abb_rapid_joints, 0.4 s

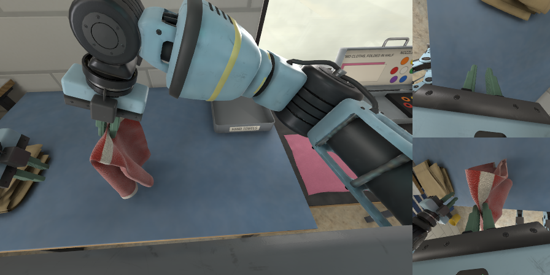R joints 110 -4 -69 88 85 -85 -91, 415 181 1066, -1 44 -90, 2 -90 -44, 8. L joints 7 127 -5 128 99 -42 -46, 396 398 945, 18 -1 -98, 98 3 18, 20. Torso joints 425. Base. Head -4 52. Camera 179 -5 1326, 62 -4 -79, -7 -100 0
T_ROB_R: MoveAbsJ [110.4,-4.5,-68.8,87.6,84.7,-85.2,-91.0], vmax, fine, tool0;
T_ROB_R: g_MoveTo 8.4;
T_ROB_L: MoveAbsJ [7.4,126.9,-4.6,128.1,98.7,-42.3,-45.9], vmax, fine, tool0;
T_ROB_L: g_MoveTo 20.0;
Set_torso [424.8];
Set_base [0.0,0.0,0.0];
Set_head [-3.9,51.9];

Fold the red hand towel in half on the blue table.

T_ROB_R: MoveAbsJ [110.3,-4.4,-68.7,87.8,84.6,-85.0,-91.0], vmax, fine, tool0;
T_ROB_R: g_MoveTo 4.2;
Set_base [0.0,0.2,0.0];
Set_head [-3.9,51.7];
